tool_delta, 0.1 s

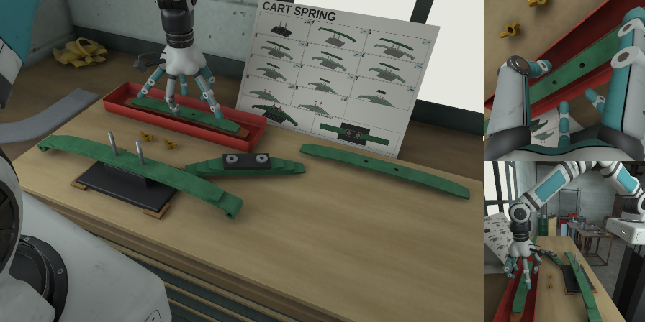R -128 476 761, 1 100 0, 40 0 92, 76, tips 0 -46 147, 108 -35 134, 28 38 146, -27 37 146, -108 -35 134. Base. Camera 546, 1 66 75, 100 -2 0

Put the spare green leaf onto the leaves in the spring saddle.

R457501491500500500496t500502500i504499496m498498500r501499500l496498496 B500500500
